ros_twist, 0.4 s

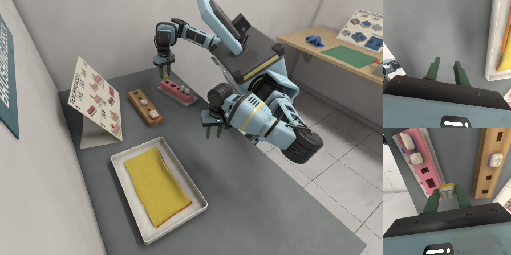R 478 -173 152, 2 0 -100, 90 43 2, 39. L 372 332 133, 1 0 -100, 98 -18 1, 35. Base. Camera 654 864 751, -23 -68 -70, -96 29 4

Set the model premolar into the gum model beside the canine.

right_twist: {linear: {x: -0.164, y: 0.026, z: -0.070}, angular: {x: 0.00, y: 0.00, z: 0.14}}
right_gripper: {position: 0.000}
left_twist: {linear: {x: 0.000, y: 0.000, z: 0.000}, angular: {x: 0.00, y: 0.00, z: 0.00}}
left_gripper: {position: 0.035}
cmd_vel: {linear: {x: 0.000, y: 0.000}, angular: {z: 0.000}}
